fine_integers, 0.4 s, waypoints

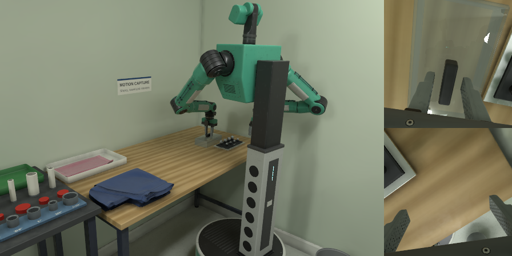R 227 -377 95, 15 -4 -99, -25 -97 0, 110. L 467 -126 67, 0 0 -100, -97 -22 0, 37. Base. Camera -1026 1310 702, 73 -62 -27, -64 -77 3
22719,-37652,9549,30843,-3946,2400,10976,46717,-12623,6700,-24560,19548,7,3668,0,0,0

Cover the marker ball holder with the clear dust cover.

22713,-37657,9549,30843,-3945,2400,10976,46796,-12499,6709,-24561,19546,9,2568,5,-11,-2
